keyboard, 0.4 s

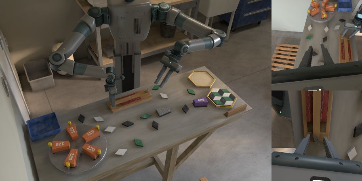R -151 1329 1322, 0 100 0, 33 1 -95, 52. L 155 1073 1226, -49 76 -42, -65 -1 76, 32. Base. Camera 2235, 1 68 74, 100 -1 0

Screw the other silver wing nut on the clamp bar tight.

R> f1 w1 x43
